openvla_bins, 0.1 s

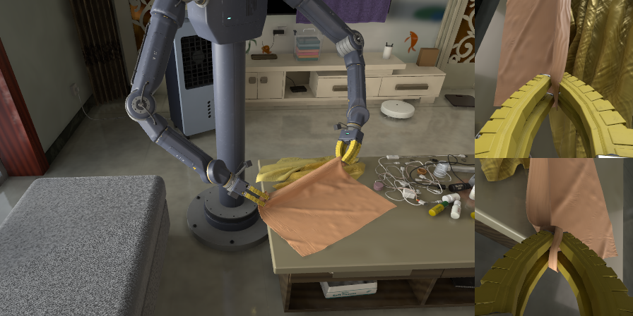R 107 167 1337, 82 49 29, 29 7 -95, 0. L 465 22 1505, -34 92 -21, -56 -2 83, 0. Camera 1455, -1 -83 -56

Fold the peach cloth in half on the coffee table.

135 121 112 134 132 131 0 135 123 113 132 121 129 0
